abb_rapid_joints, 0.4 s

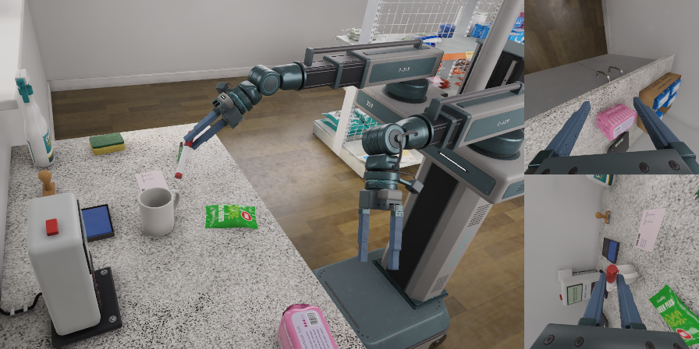R joints -4 70 87 4 -34 -95, 803 -106 1085, 82 10 -56, -56 -6 -83, 19. L joints 5 17 32 -36 -71 -5, 564 346 1036, 28 58 -77, 1 79 61, 80. Torso joints 729. Camera 1044 694 1589, -40 -71 -58, -90 43 10
T_ROB_R: MoveAbsJ [-4.1,70.1,86.9,4.3,-34.1,-94.6], vmax, fine, tool0;
T_ROB_R: g_MoveTo 18.7;
T_ROB_L: MoveAbsJ [4.8,17.0,32.1,-35.9,-71.1,-4.9], vmax, fine, tool0;
T_ROB_L: g_MoveTo 80.0;
Set_torso [729.4];

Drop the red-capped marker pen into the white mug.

T_ROB_R: MoveAbsJ [-10.3,84.9,101.2,-17.2,-29.6,-116.0], vmax, fine, tool0;
T_ROB_R: g_MoveTo 0.0;
